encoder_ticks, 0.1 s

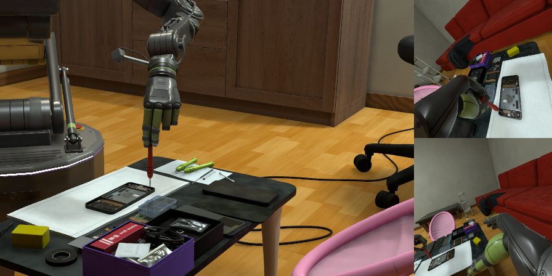R joints 30 38 -24 82 101 -42 1, 579 -169 519, 6 86 -50, 97 6 22, 96, tips 15 -12 123, 21 106 124, 4 106 125, -13 107 122, -28 104 102. L joints 31 52 -42 90 49 -43 19, 551 305 391, 10 -9 -99, -98 18 -11, 0, tips 14 -41 124, 25 -57 126, 6 -51 124, -11 -43 56, -22 -42 51. Torso joints 13. Camera 1878 70 796, -93 25 -28, 25 97 2
2385,2478,1770,2979,3194,1574,2059,96,15,-12,123,21,106,124,4,106,125,-13,107,122,-28,104,102,2405,2638,1568,3068,2606,1558,2266,0,14,-41,124,25,-57,126,6,-51,124,-11,-43,56,-22,-42,51,13

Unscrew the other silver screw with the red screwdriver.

2385,2478,1770,2979,3194,1574,2059,96,15,-12,123,21,106,124,4,106,125,-13,107,122,-28,104,102,2366,2597,1611,3117,2406,1463,2498,0,17,-49,121,22,-48,123,6,-49,123,-11,-44,56,-22,-42,51,13
